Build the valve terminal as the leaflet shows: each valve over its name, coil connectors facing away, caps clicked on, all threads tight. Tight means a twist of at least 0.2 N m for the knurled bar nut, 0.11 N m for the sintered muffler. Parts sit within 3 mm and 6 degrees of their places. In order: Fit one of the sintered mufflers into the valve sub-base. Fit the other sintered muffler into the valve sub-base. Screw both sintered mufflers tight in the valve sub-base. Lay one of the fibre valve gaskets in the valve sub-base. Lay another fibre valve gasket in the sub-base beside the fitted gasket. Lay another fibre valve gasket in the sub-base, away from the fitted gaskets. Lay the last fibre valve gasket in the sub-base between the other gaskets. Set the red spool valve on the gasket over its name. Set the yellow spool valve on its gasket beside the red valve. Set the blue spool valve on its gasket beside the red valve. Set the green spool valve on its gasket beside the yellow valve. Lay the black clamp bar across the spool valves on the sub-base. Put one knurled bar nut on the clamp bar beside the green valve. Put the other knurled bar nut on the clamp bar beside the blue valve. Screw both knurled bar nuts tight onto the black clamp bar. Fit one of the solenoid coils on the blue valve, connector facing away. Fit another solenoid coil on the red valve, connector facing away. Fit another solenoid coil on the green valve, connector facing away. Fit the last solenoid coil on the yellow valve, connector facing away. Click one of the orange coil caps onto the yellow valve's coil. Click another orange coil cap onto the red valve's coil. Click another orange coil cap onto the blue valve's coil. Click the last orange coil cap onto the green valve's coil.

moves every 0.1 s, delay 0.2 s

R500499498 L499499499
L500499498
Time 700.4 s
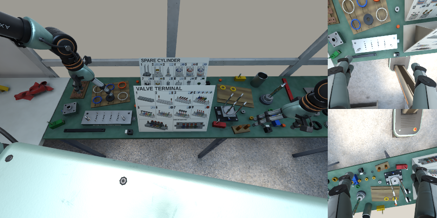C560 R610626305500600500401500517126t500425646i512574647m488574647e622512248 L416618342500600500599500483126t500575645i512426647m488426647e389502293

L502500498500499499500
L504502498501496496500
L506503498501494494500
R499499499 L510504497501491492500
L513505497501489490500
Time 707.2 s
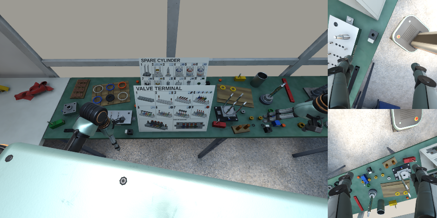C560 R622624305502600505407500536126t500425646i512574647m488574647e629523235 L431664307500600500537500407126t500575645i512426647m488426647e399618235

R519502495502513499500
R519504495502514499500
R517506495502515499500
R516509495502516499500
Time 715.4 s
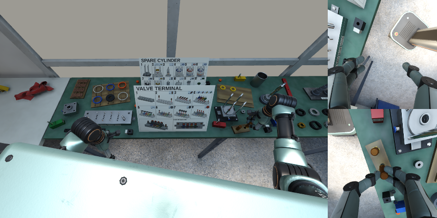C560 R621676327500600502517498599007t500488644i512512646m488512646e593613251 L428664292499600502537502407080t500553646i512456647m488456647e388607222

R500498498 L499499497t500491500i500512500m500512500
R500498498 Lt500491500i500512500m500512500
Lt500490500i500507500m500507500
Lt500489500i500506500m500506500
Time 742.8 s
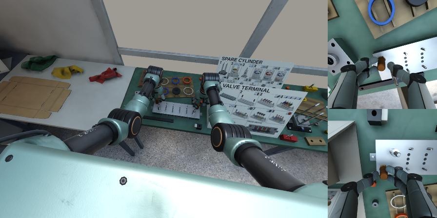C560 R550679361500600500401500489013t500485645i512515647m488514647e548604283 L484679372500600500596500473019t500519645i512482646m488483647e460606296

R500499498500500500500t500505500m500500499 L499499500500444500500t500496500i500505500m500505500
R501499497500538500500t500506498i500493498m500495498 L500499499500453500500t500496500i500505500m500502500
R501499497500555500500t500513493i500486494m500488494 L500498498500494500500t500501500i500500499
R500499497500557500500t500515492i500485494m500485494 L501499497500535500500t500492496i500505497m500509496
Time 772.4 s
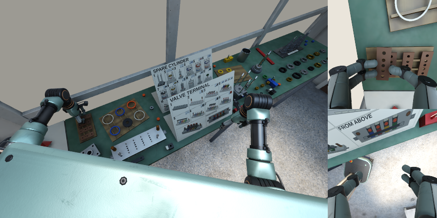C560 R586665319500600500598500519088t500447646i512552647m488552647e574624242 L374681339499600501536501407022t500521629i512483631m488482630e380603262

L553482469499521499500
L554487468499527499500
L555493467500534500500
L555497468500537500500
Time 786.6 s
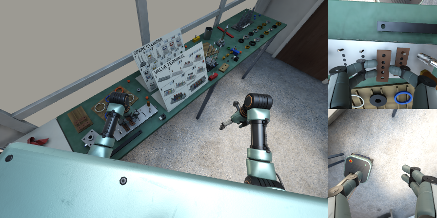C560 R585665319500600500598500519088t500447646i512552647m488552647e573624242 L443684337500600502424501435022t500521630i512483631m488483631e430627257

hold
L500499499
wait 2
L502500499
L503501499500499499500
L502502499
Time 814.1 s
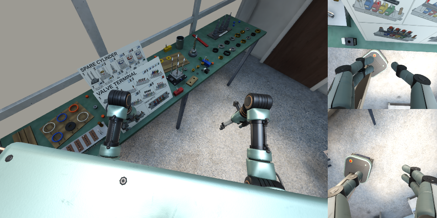C560 R586665319500600500598500519088t500447646i512552647m488552647e574624243 L452664323500600500576500565038t500528645i512473646m488473646e440628248

B542445500
B541447500
B538450500
B536452500
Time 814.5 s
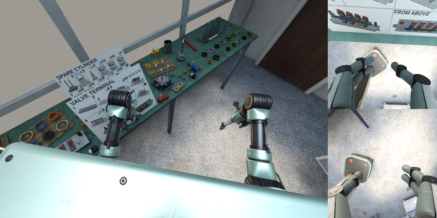C560 R585665319500600500598500519088t500447646i512552647m488552647e573624242 L451664323500600500576500565038t500528645i512473646m488473646e439628247

B534455501
B531460500
B528463500
B524469500
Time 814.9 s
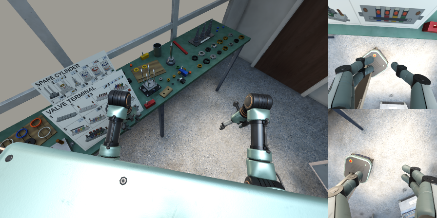C560 R585665319500600500598500519088t500447646i512552647m488552647e573624242 L451664323500600500576500565038t500528645i512473646m488473646e439628247

B521474500
B516479500
B512484500
B508489500
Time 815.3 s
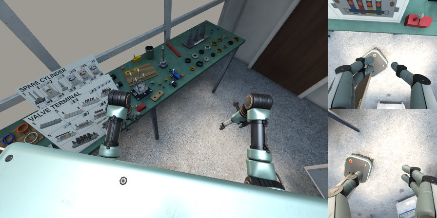C560 R585665319500600500598500519088t500447646i512552647m488552647e572624242 L451664323500600500576500565038t500528645i512473646m488473646e438628247

B504494500
hold
hold
hold
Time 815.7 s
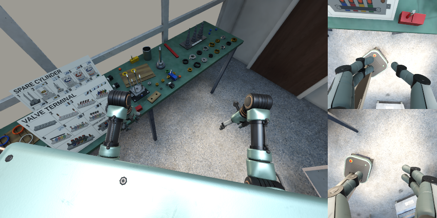C560 R585665319500600500598500519088t500447646i512552647m488552647e573624242 L451664323500600500576500565038t500528645i512473646m488473646e439628247

hold
hold
hold
hold
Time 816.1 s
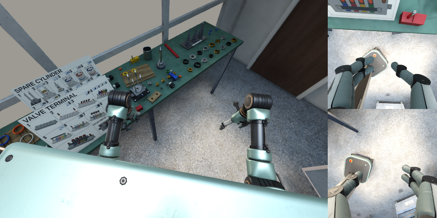C560 R586665319500600500598500519088t500447646i512552647m488552647e574624242 L452664323500600500576500565038t500528645i512473646m488473646e440628248

hold
hold
L497502512500517500500
L495505527500536500500
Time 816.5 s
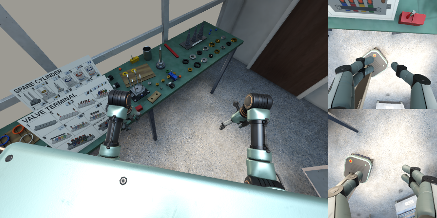C560 R585665319500600500598500519088t500447646i512552647m488552647e573624242 L451664323500600500576500565038t500528645i512473646m488473646e439628247

L495507538500547500500
L497507544500551500500
L499506550501553500500
L501505551501554500500
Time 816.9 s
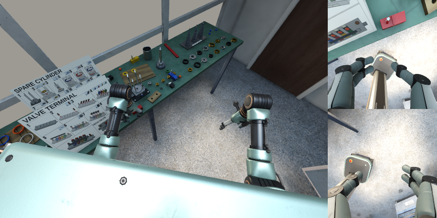C560 R586665319500600500598500519088t500447646i512552647m488552647e574624242 L450667338500600499600500509038t500528645i512473646m488473646e437627262

L501508547500553499500
L501513543501551499500
L499521526501540500500
L498525507501526500500
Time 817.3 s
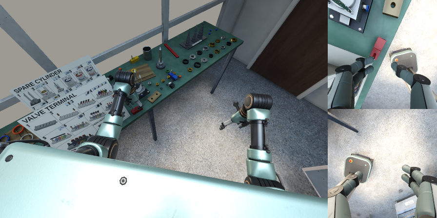C560 R585665319500600500598500519088t500447646i512552647m488552647e573624242 L450672359500600499577499436038t500528645i512473646m488473646e438620281

L499517498501512500500
L499506497
hold
hold
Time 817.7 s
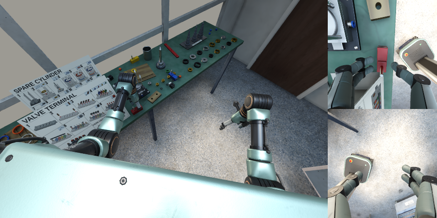C560 R585665319500600500598500519088t500447646i512552647m488552647e574624242 L450679361500600500559500420038t500528645i512473646m488473646e438620282

L498508499
L496518498
L497522498
L498520498t500496500i500504500m500504500
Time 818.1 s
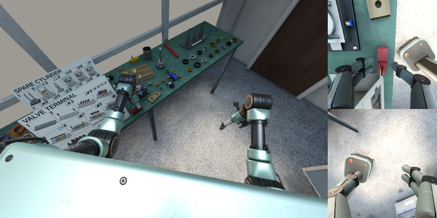C560 R585665319500600500598500519088t500447646i512552647m488552647e573624242 L449683361500600500560500420038t500528645i512473646m488473646e437620282

L500513499t500495500
L500505499t500495500i500504500m500504500
Lt500495500i500504500m500504500
Lt500495500i500504500m500504500
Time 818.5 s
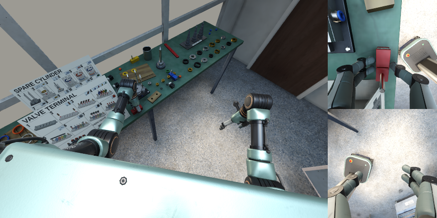C560 R585665319500600500598500519088t500447646i512552647m488552647e573624242 L449689361500600500560500420030t500524645i512476646m488476646e438620283

Lt500501500i500504500m500504500
Lt500499500i500499500m500500501
L500498499500499500500t500491497i500505498m500505498
L500490501500495500500t500482493i500511496m500511496
L501483505500488500500t500478491i500516495m500516494
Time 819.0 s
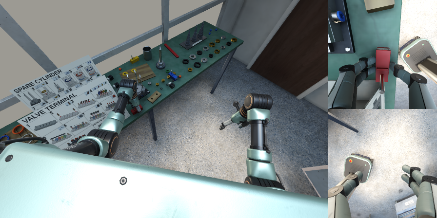C560 R585665319500600500598500519088t500447646i512552647m488552647e573624242 L449689361500600500560500420027t500522646i512479646m488479647e438620282

L503486513501473500500i500516494m500516494
L505497517500462500500i500517494m500517494
L504508513500470500500
L501513506500485500500
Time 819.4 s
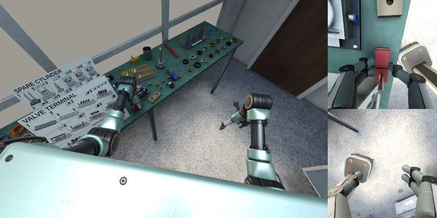C560 R585665319500600500598500519088t500447646i512552647m488552647e574624242 L450685365500600500580500440022t500519645i512479646m488479646e439617287

L500510501500495500500
hold
L499499498501500500500
hold
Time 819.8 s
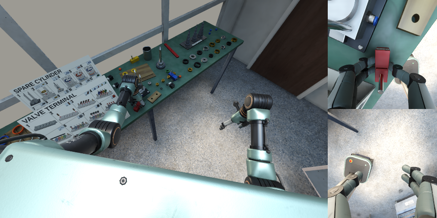C560 R585665319500600500598500519088t500447646i512552647m488552647e573624242 L451689367500600500591500458022t500519645i512480646m488480646e440615290

hold
L500500499t500485494i500512496m500513496
Lt500495498i500504499m500504499
Lt500501500i500499500m500499500
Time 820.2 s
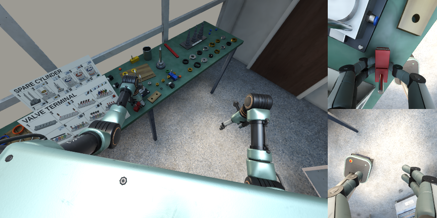C560 R585665319500600500598500519088t500447646i512552647m488552647e573624242 L451689368500600500591500458022t500519645i512480646m488480646e440615290

Lt500502500i500498500m500498500
Lt500502500i500497500m500496500
Lt500503500i500496500m500496500
Lt500506500i500495500m500496500
